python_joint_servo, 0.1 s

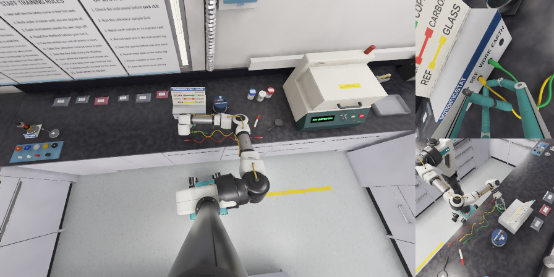R joints 69 13 -90 89 -152 83 89, 632 55 54, 66 -10 -75, -74 11 -66, 36, tips 0 54 155, 8 6 196, -7 7 198. Torso joints 458. Base. Camera 30 -12 1107, 36 -5 -93, -16 -99 0
arm.servo_j([1.204, 0.230, -1.571, 1.545, -2.661, 1.444, 1.562])
arm.gripper.move(0.036)
arm.move_thumb(0.000, 0.054, 0.155)
arm.move_index(0.008, 0.006, 0.196)
arm.move_middle(-0.007, 0.007, 0.198)
torso.move(0.458)
base.move(0.000, 0.000, 0.000)

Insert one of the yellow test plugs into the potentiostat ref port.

arm.servo_j([1.210, 0.232, -1.565, 1.513, -2.664, 1.419, 1.544])
arm.gripper.move(0.040)
arm.move_thumb(0.000, 0.054, 0.154)
arm.move_index(-0.010, -0.004, 0.189)
arm.move_middle(0.014, -0.005, 0.188)
